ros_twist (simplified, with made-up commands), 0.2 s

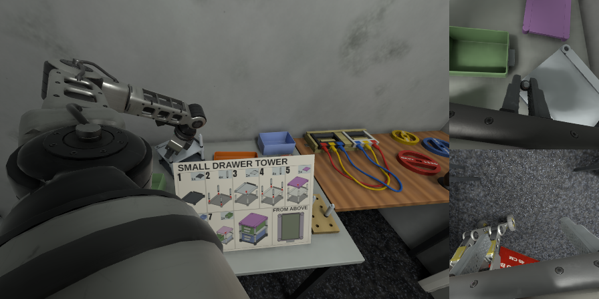R 358 -429 352, 0 0 -100, 0 -100 0, 110. L 200 612 143, -42 40 -82, 69 72 0, 13. Base. Head 56 40. Camera 87 70 591, 43 64 -64, 83 -56 0

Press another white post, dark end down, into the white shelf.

right_twist: {linear: {x: 0.000, y: 0.000, z: 0.000}, angular: {x: 0.00, y: 0.00, z: 0.00}}
right_gripper: {position: 0.110}
left_twist: {linear: {x: -0.001, y: -0.002, z: 0.007}, angular: {x: 0.00, y: 0.01, z: 0.01}}
left_gripper: {position: 0.000}
cmd_vel: {linear: {x: 0.000, y: 0.000}, angular: {z: 0.00}}
head: {pan: 0.00, tilt: 0.00}
